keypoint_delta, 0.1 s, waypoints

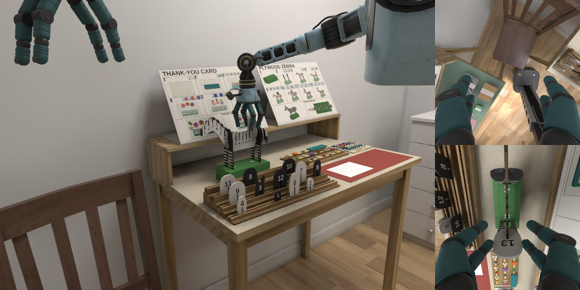R 104 227 1104, 0 100 0, -55 0 83, 61, tips 19 -39 131, 19 38 131, -19 32 131, -19 -32 132. L -204 -20 458, 0 100 0, 45 0 89, 112, tips 19 66 131, 19 -66 131, -19 -66 131, -19 66 131. Base. Camera 427, -1 26 96, 100 4 0

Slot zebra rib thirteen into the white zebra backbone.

R501507501499500494498500504t500500500i500500500m500492499r500508499 L500500500 B500500500
